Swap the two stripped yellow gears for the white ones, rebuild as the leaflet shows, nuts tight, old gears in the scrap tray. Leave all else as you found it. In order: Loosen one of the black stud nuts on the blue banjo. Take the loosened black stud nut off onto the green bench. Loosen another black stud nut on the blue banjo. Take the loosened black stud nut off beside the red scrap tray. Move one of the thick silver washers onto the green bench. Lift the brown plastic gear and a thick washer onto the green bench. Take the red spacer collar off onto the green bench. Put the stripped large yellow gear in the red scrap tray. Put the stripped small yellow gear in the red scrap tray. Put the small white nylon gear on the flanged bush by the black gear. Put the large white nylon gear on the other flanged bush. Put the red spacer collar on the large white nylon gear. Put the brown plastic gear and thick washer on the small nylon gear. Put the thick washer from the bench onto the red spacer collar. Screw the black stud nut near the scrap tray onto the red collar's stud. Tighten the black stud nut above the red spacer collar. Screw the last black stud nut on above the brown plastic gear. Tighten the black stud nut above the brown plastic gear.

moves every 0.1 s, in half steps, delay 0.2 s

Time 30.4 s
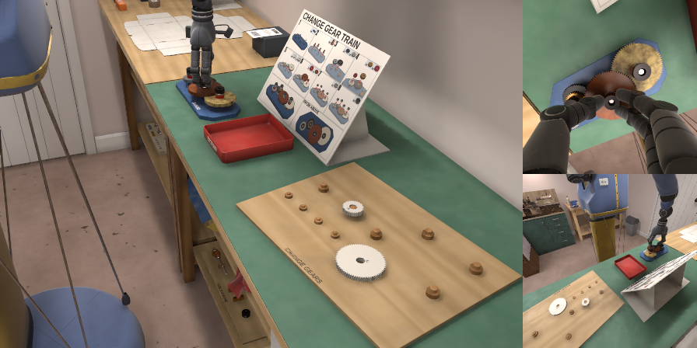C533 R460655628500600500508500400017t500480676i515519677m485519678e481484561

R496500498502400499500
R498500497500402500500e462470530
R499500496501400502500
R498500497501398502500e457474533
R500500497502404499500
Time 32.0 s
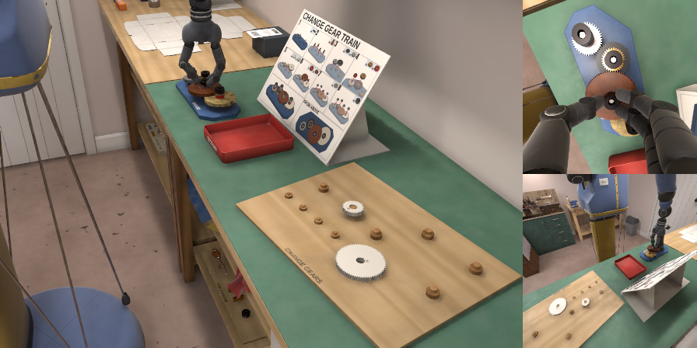C533 R460654627500600500600500504017t500480676i515519677m485519677e463471575

hold
R499498498500502500500t500507498i500495499m500494498e513510493
R500500500500508500500t500502499i500498499m500498499e530520481
R500500500500538500500t500499500i500501500m500501500e550534466
R500500500498568501500t500498500i500503500m500502500
R500500500498586501500t500497500i500504500m500503500
R500498503499594498500t500496500i500504500m500504500
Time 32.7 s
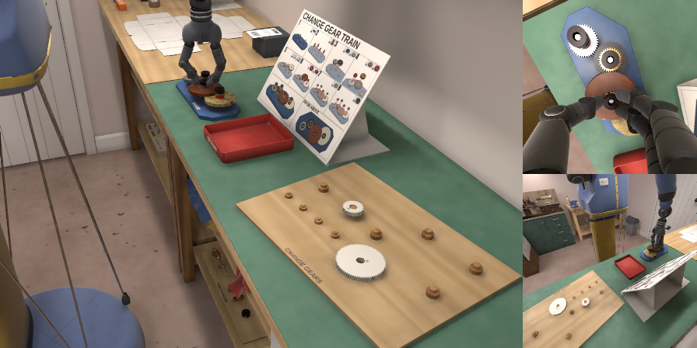C533 R460654627500600500599500484019t500478676i515520677m485520677e472476569

R500498503499598498500t500496500i500504501m500504501e537538473
R498498501497600500500m500504501
R498496501499600498500i500502500
R497498502500600500500i500502500e534542473
R498498501500600500500m500501500
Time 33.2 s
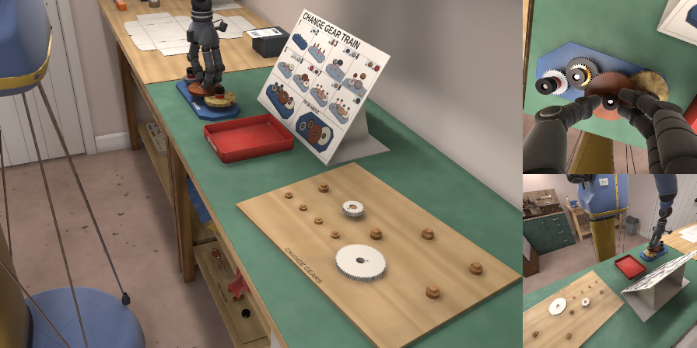C533 R460655627500600500547500412030t500473677i515525678m485525678e483486560

R500498500497600500500
R500498500497600500500
R498498501500598500500e525544477
R498498501500600500500
R497498500499600498500
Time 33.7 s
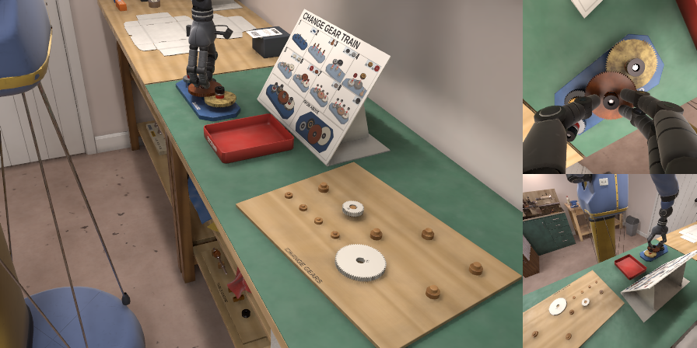C533 R461655627500600500454500411032t500472677i515526678m485526678e491497551

R499500498497600500500e522544476
R497500500498598501500
R498498501500598500500e518544480
R497498500499596498500
R497498500498596501500e514544482
